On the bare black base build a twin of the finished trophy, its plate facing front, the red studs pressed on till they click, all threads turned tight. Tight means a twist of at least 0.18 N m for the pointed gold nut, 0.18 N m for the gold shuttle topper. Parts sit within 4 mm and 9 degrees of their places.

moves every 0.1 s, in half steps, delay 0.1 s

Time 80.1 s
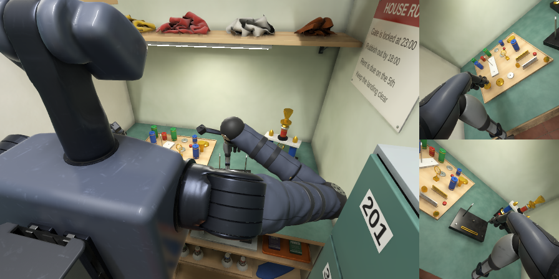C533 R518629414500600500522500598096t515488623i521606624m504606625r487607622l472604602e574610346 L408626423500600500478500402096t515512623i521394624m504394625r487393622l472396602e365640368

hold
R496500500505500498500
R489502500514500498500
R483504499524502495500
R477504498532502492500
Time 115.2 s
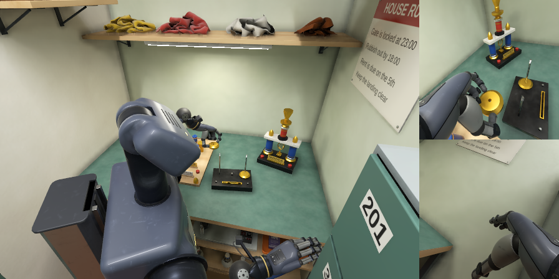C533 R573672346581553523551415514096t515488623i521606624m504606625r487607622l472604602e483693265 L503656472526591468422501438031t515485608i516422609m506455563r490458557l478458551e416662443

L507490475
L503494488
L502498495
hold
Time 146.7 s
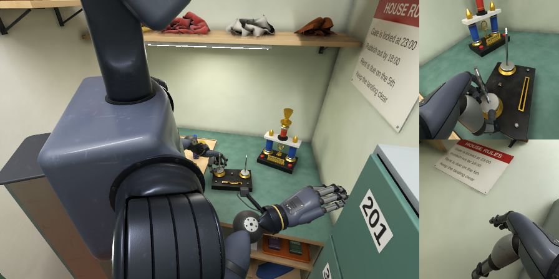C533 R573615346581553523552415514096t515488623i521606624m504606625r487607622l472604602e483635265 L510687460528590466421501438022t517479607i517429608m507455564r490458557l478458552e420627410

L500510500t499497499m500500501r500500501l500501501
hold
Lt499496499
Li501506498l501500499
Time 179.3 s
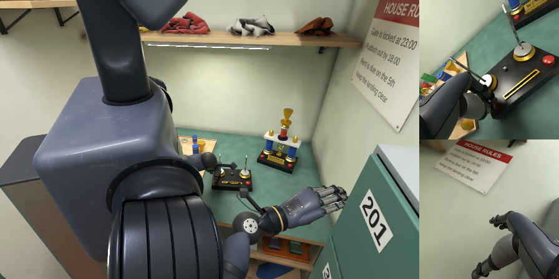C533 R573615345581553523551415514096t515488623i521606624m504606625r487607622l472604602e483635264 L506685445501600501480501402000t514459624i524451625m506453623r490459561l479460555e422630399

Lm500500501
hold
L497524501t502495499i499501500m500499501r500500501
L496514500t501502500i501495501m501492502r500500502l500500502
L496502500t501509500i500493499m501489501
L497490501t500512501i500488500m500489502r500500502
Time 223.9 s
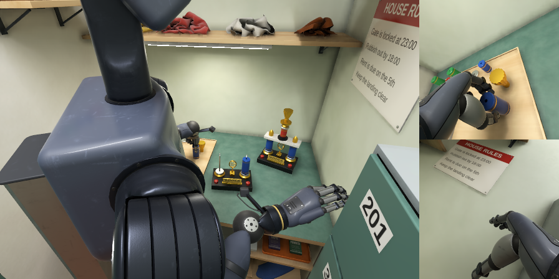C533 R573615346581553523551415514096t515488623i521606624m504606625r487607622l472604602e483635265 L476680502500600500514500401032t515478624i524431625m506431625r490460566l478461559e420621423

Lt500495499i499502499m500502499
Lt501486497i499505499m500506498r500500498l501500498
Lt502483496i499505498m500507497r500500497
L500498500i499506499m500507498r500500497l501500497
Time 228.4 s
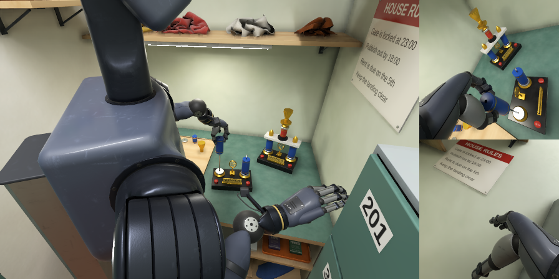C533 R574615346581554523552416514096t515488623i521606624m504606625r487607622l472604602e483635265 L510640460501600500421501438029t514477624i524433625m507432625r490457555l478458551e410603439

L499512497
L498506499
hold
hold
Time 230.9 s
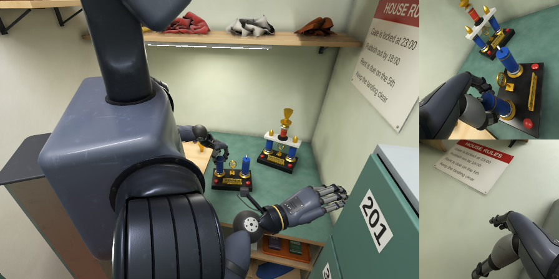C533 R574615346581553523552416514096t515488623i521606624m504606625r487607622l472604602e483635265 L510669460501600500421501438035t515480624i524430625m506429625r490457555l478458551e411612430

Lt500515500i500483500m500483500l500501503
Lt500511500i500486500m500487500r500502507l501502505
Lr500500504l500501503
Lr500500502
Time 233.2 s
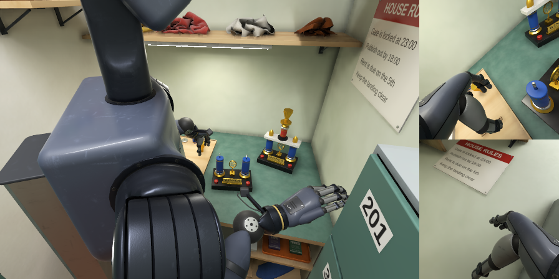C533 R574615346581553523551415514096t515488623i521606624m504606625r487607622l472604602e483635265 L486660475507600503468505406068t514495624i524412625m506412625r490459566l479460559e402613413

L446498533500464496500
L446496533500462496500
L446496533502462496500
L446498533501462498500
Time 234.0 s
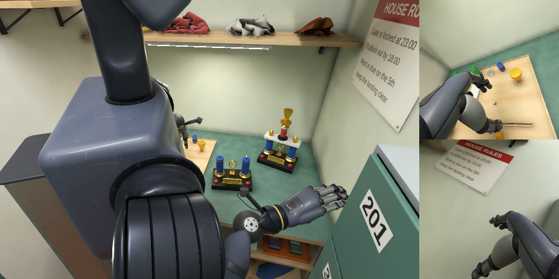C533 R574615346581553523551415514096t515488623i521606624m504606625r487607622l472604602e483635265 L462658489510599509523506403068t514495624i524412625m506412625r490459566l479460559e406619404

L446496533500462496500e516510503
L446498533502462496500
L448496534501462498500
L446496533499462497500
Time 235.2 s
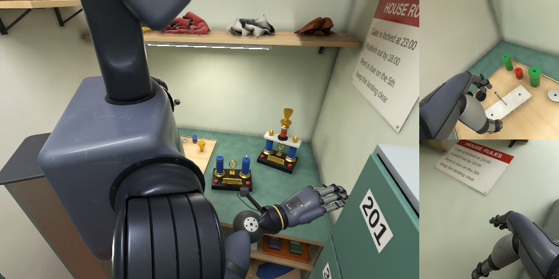C533 R574615346581553523551415514096t515488623i521606624m504606625r487607622l472604602e483635264 L427656511509598518588500453068t514495624i524412625m506412625r490459566l479460559e418624415

L476498515500482500500
L485498509500490500500
L492500503500494500500
L497500501
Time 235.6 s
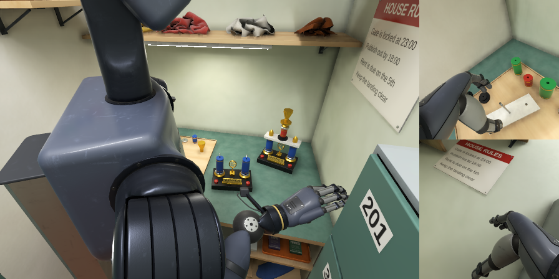C533 R573615346581553523551415514096t515488623i521606624m504606625r487607622l472604602e483635265 L423656513508598518592500461068t514495624i524412625m506412625r490459566l479460559e419624418

hold
hold
L500520500
L500544500
L501564498e507508490
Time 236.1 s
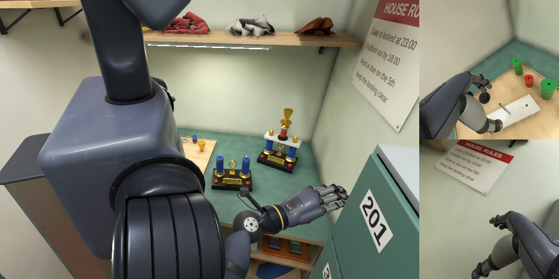C533 R573615346581553523551415514096t515488623i521606624m504606625r487607622l472604602e483635265 L423659513508598518592500462068t514495624i524412625m506412625r490459566l479460559e420624417

L501572498e509508491
L500576500e512508492
L500576500
L500576500
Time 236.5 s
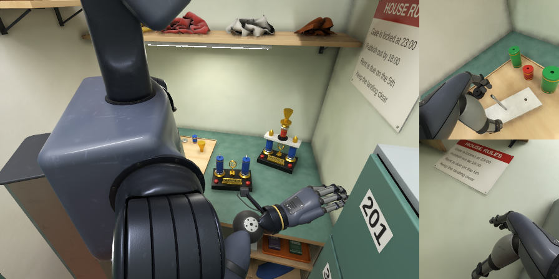C533 R573615346581553523551415514096t515488623i521606624m504606625r487607622l472604602e483635265 L423675514508598518592500462068t514495624i524412625m506412625r490459566l479460559e423626416

L501574498
L501560498
L500546500
L500532500
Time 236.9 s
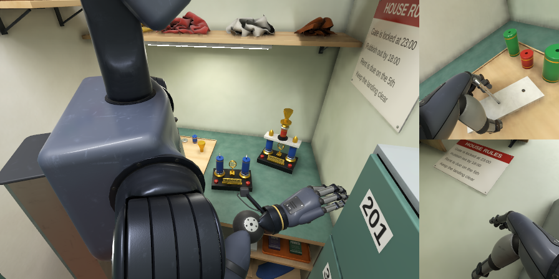C533 R574615346581553523552416514096t515488623i521606624m504606625r487607622l472604602e483635264 L423689513508598518592500462068t514495624i524412625m506412625r490459566l479460559e427627417

L500522500
hold
L501504498
hold
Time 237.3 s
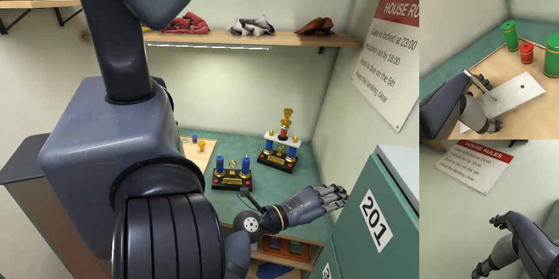C533 R574615346581553523552415514096t515488623i521606624m504606625r487607622l472604602e483635264 L423693514507598519592500462068t514495624i524412625m506412625r490459566l479460559e428628417

hold
Lt501494500i500505500m500505500
hold
Lt500494500i500505500
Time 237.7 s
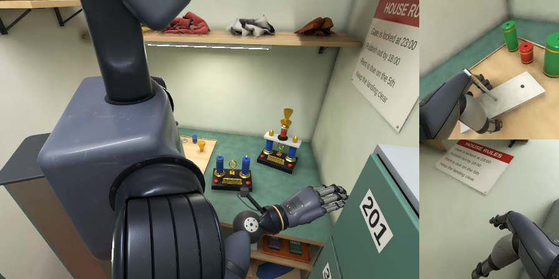C533 R573615346581553523551415514096t515488623i521606624m504606625r487607622l472604602e483635264 L423693514507598519592501462061t515491624i524415625m506414625r490459566l479460559e428628417

Lt500495500i500505500m500505501
Lt500496500i500505500
Lt500501500i499500500m500505500
hold
Lm500505500
Lm500505500
hold
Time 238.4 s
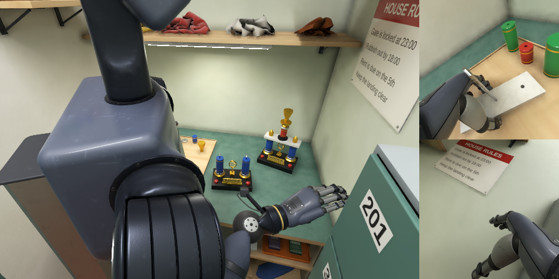C533 R573615346581553523551415514096t515488623i521606624m504606625r487607622l472604602e483635265 L423693514507598519592501462057t515490624i523418625m507418625r490459566l479460559e428628417

Lt500494500i500502500m499502500
Lt501482498i500508499m499507499r500500498l500500498
Lt502472495i499514498m499513497r500500497
Lt502470494i499515498m499515497r500500497l501500497
L500498500t502470494i499516498m499517497r500500497
L500490500r500500497l501499498
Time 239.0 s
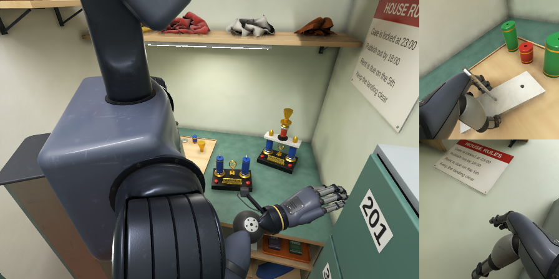C533 R574615346581553523552415514096t515488623i521606624m504606625r487607622l472604602e483635265 L423693514507598519592501462052t515486624i523419625m506419625r490459563l479460556e428628417

L500478500t502470493i499516498r500500497l500500498
L500460500t502469493r500500497l500500498
L500454500e482494496
L498454499r500499497l500499498
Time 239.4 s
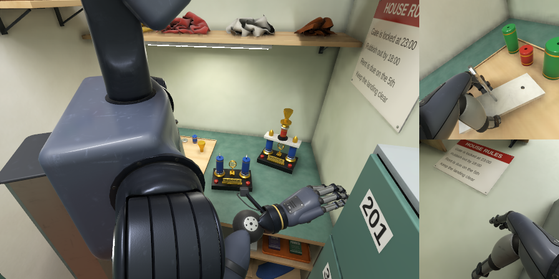C533 R573615346581553523551416514096t515488623i521606624m504606625r487607622l472604602e483635265 L423688514508598518592500462052t515487624i523420625m506420625r490460559l479460554e426627416

L498464499
L500478500
Lr499499499l500499499
hold
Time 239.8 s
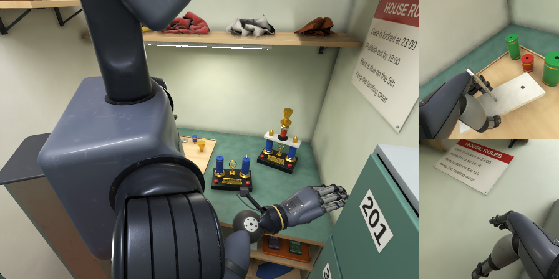C533 R573615346581553523551415514096t515488623i521606624m504606625r487607622l472604602e483635265 L423683514508598518592500462052t515487624i523420625m506420625r490459557l479459552e424627416

L501494498
L501494498
hold
hold
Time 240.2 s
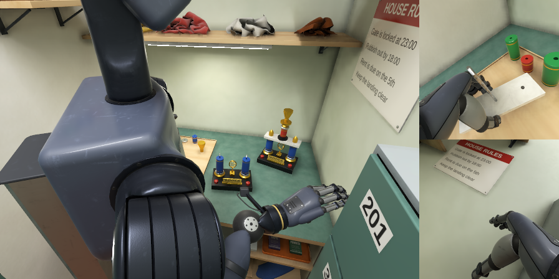C533 R573615346581553523551415514096t515488623i521606624m504606625r487607622l472604602e483635265 L423682514508598518592500462052t515487624i523420625m506420625r490458556l478458551e424627416

L506474496500502500500
L516452489500506500500
L542444475503516499500
L566452459503524499500
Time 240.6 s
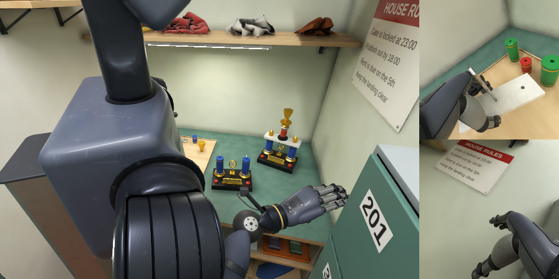C533 R573615346581553523551415514096t515488623i521606624m504606625r487607622l472604602e483635265 L426676512508598518591500459052t515487624i523420625m506420625r490458556l478458551e423627413

L583458452501530498500e487504466
L587464451501532498500e487502470
L589470452501534498500e491502472
L590470450501534498500e495502476
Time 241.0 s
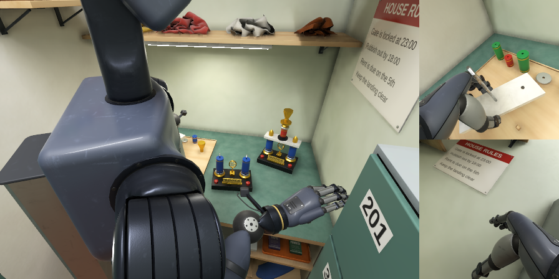C533 R574615346581553523552416514096t515488623i521606624m504606625r487607622l472604602e483635265 L444668502513598517580500439052t514487624i523420625m506420625r490458556l478458551e420628406

L590470450501534498500e497502481
L590468450501534498500e499502487
L588468450501532498500e501502494
L588468450501532498500e503502499
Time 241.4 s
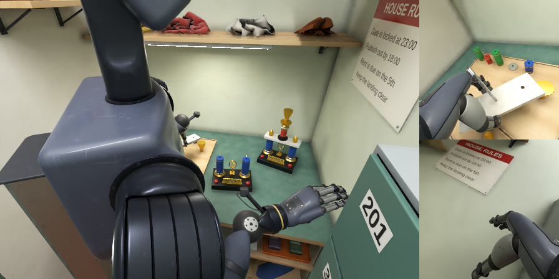C533 R574615346581553523551415514096t515488623i521606624m504606625r487607622l472604602e483635265 L464662491517598514562500421052t514487624i523420625m506420625r490458556l478458551e420629403

L590470450501534498500e507502503
L589470452501534498500e511502509
L589468452501532498500e516504514
L590468450501532498500e520504518
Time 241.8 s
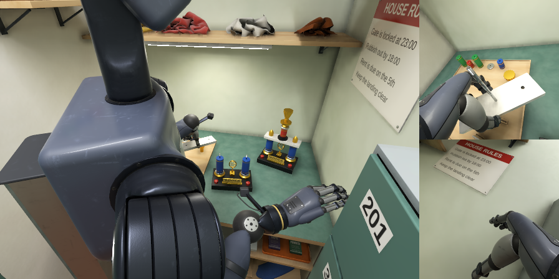C533 R573615346581553523551415514096t515488623i521606624m504606625r487607622l472604602e483635265 L483656481520597510541501409052t514487624i523420625m506420625r490458556l478458551e423629404

L590468450499534497500
L589468452499534497500
L587468451501534498500
L587470451501532498500
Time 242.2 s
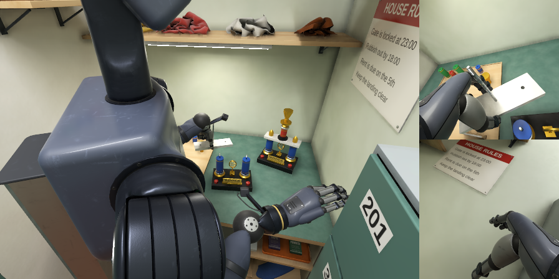C533 R574615346581553523551415514096t515488623i521606624m504606625r487607622l472604602e483635265 L503650470523597504517500401052t514487624i523420625m506420625r490458556l478458551e429631409

L587478453501532498500
L580488457501530498500e538504523
L552508471499520497500e518502513
L524524486498508499500e503500499
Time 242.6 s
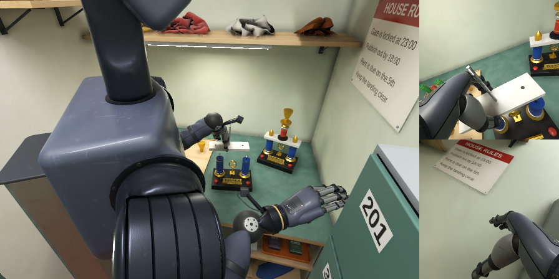C533 R574615346581554523552416514096t515488623i521606624m504606625r487607622l472604602e483635265 L521646460524597500494501400052t514487624i523420625m506420625r490458556l478458551e437632413

L505522494e494500493
L502510496501502498500e496500494
hold
L498498499
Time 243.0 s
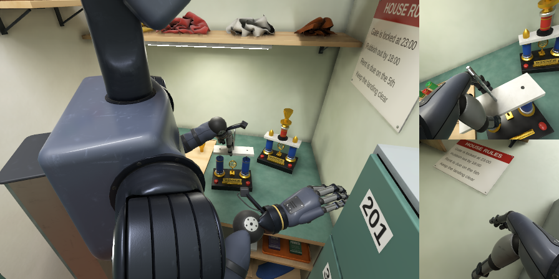C533 R573615346581553523551415514096t515488623i521606624m504606625r487607622l472604602e483635264 L523651459524597499492501400052t514487624i523420625m506420625r490458556l478458551e436632412

L498498499
hold
hold
L498506499
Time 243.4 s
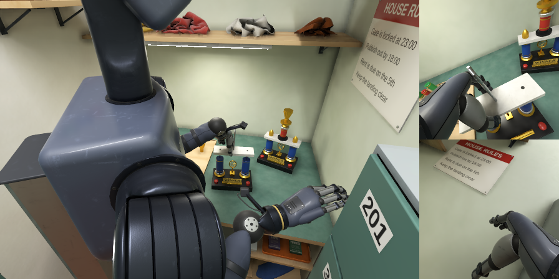C533 R574615346581554523552416514096t515488623i521606624m504606625r487607622l472604602e483635264 L523651459524597499492501400052t514487624i523420625m506420625r490458556l478458551e436632412

L498514499498500499500
L499514497
L500508500
L500506500
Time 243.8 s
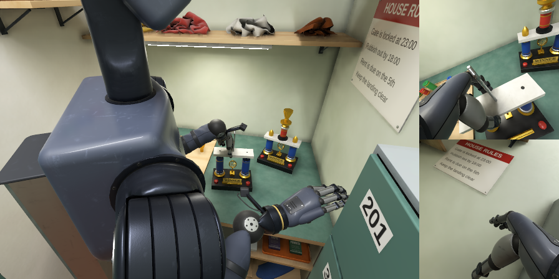C533 R574615346581553523552416514096t515488623i521606624m504606625r487607622l472604602e483635264 L522654459524597498492500400052t514487624i523420625m506420625r490458556l478458551e435632410

L500504500
L499500497501500498500
L499498497
hold
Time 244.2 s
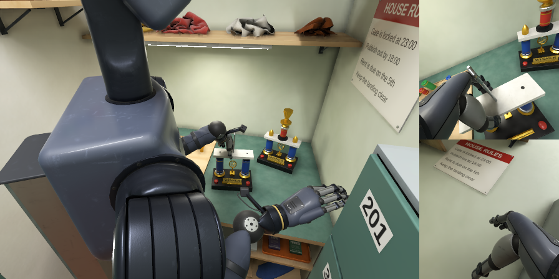C533 R574615346581554523552416514096t515488623i521606624m504606625r487607622l472604602e483635264 L523655459524597498492500400052t514487624i523420625m506420625r490458556l478458551e435632410

hold
L500506500
L500516500
L498518499
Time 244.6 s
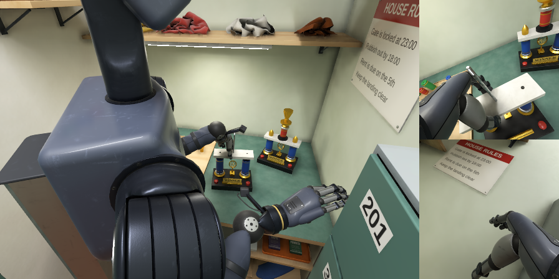C533 R574615346581553523552416514096t515488623i521606624m504606625r487607622l472604602e483635264 L523657459524597498492500400052t514487624i523420625m506420625r490458556l478458551e434632409

L498514499
L498510499t504469493i498516498m501516496r500499499
L500508500
L501504498
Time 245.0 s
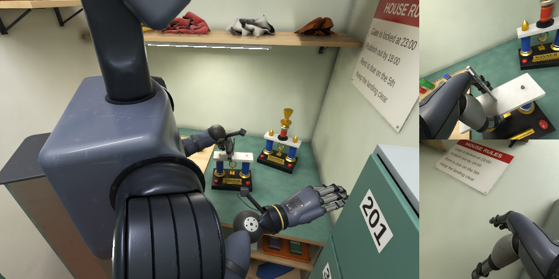C533 R574615346581554523552416514096t515488623i521606624m504606625r487607622l472604602e483635264 L522660459524597498492500400052t515487624i523420626m507420625r490458556l478458551e434632408

L501500498
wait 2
L501500498t501484498i499508499m500508498
Lt500501500i500501500m500501500
Lt500501500i500499500m500499500
Lt500502500i500497500m500497500
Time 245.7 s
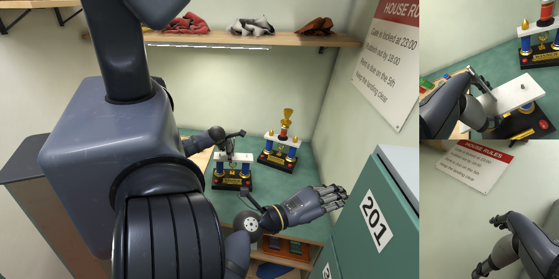C533 R573615346581553523551415514096t515488623i521606624m504606625r487607622l472604602e483635264 L523661459525597499492501400055t515489624i523419626m507419625r490457556l478458551e434632408

Lt500503500i500496500m500496500
Lt500508500i500492500m500492500r500501502l500501501
Lr500503503l500500503
Lt500504500i501497500m499496500r500502506l500501504
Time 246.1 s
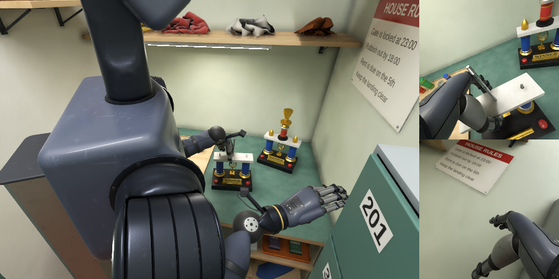C533 R574615346581553523552415514096t515488623i521606624m504606625r487607622l472604602e483635264 L523661459525597499492501400067t515495625i523412626m507412625r490458557l478459552e434632408

Lr500501504
Lt500499500l501502504
Lr500500502
Lr500500502l501501503
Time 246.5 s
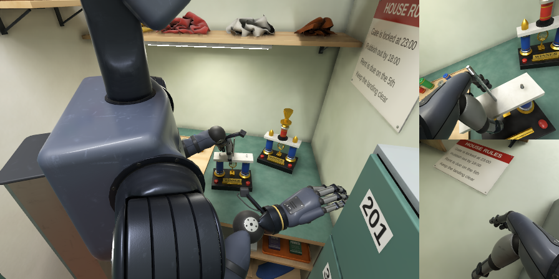C533 R574615346581553523552415514096t515488623i521606624m504606625r487607622l472604602e483635264 L523661459525597498492501400071t515496625i524411626m506410625r490460562l478460557e434632408

L499498502r500500502
Lr500500502
L500498500r500500502l500500501
hold
L500492500
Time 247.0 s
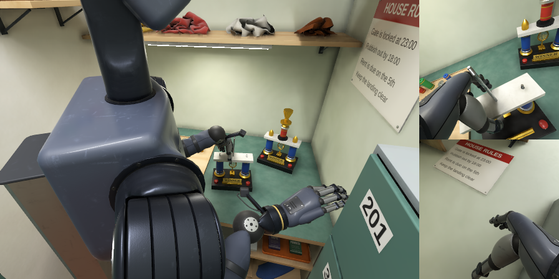C533 R573615346581553523551415514096t515488623i521606624m504606625r487607622l472604602e483635264 L523660459525597499492501400071t515496625i524411626m506410625r490460565l479461559e434632408

L500480500
L500472500e505498513
L498472499e504498515
L498478499
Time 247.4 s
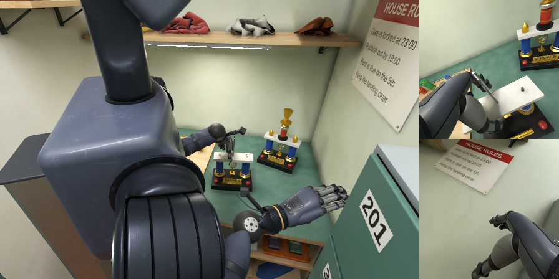C533 R574615346581553523552416514096t515488623i521606624m504606625r487607622l472604602e483635265 L523656459525597499492501400071t515496625i524411626m506410625r490460566l478461560e434632410

hold
hold
hold
L493478501499496502500t500492500i500507500m500508500
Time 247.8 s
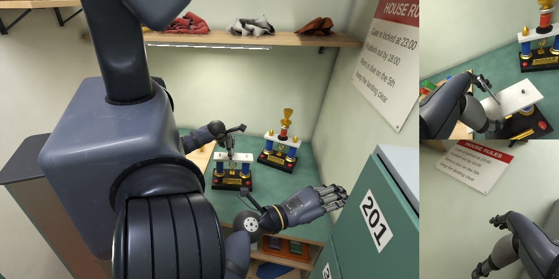C533 R574615346581553523551415514096t515488623i521606624m504606625r487607622l472604602e483635265 L522654459525597499492501400071t515496625i524411626m506410625r490460566l478461560e435632411

L478462505499492502500t500489500i500510500m500512500
L449476512498484505500t500489500i500510500m500512500
L419502519498476510500t500490500i500511500m500511500
L405518521498472510500t500491500i500506500m500505500e453490477
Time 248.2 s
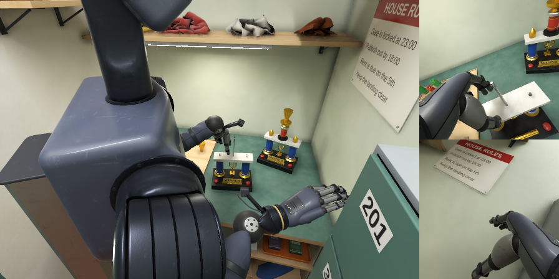C533 R574615346581554523552416514096t515488623i521606624m504606625r487607622l472604602e483635265 L515649461522598499501499400048t515485625i524421626m506423625r490460566l478461560e432632409

L402524522498472510500t500497500i500506500m500504500e450488475
L404526523496470509500t500497500m500502500e455488473
L404526523496470509500t500496499i500505499m500504499
L404526523497470512500t500498500i500500499m500501500
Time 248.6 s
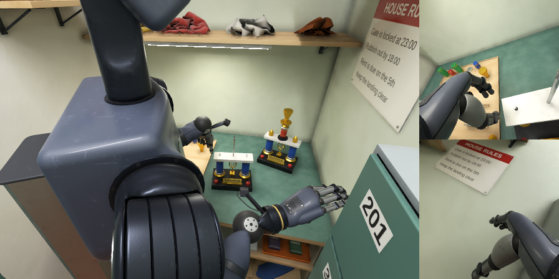C533 R573615346581553523551415514096t515488623i521606624m504606625r487607622l472604602e483635264 L493654466515599501523497403035t515479625i524429626m506428625r490460566l478461560e421629403

L404528523497470512500i500499500
L404528523498470510500t500501500e470488478
L404528523498470510500e471488482
L407534522498472510500e469484491
